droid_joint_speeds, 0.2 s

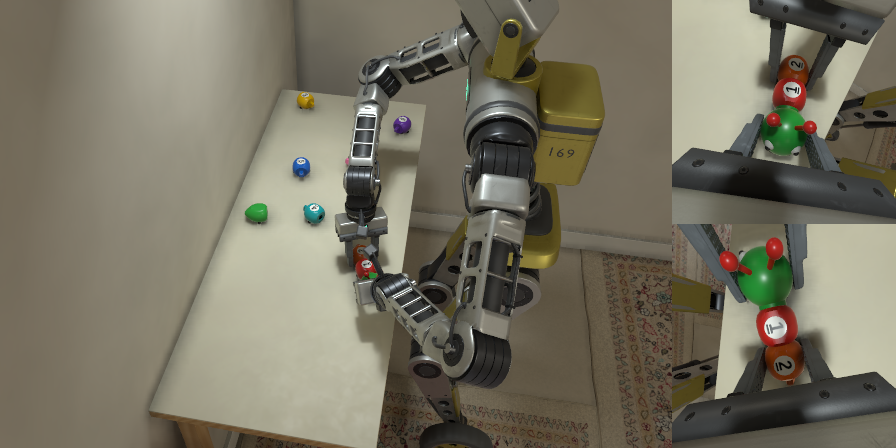R joints 58 9 -103 94 -119 65 -23, 288 71 762, -8 20 -98, 91 40 0, 47. L joints 1 66 -59 121 -135 21 -17, 253 150 766, 27 -62 -74, -92 -40 0, 55. Torso joints 448. Base. Camera 180 1029 1898, 12 -68 -73, -98 -18 0

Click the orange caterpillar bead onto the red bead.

[0.00, 0.01, 0.00, 0.00, 0.00, -0.01, -0.01, 0.69, -0.01, 0.00, 0.00, -0.01, -0.01, -0.01, 0.00, 0.62, 0.001, 0.000, 0.000, 0.00]
